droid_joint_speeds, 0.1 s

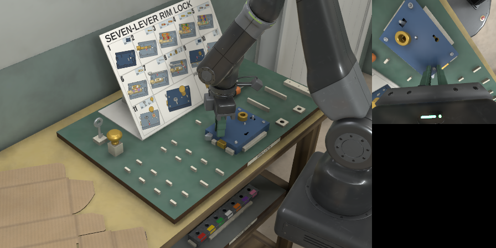R joints -2 36 114 -1 31 142, 413 -56 881, 0 -1 -100, -65 76 0, 14. Torso joints 480. Base. Camera -37 885 1694, 40 -68 -61, -85 -52 2

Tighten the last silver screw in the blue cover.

[0.06, 0.01, -0.07, 0.09, 0.12, -2.42, 0.87, 0.000, 0.000, 0.000, 0.00]
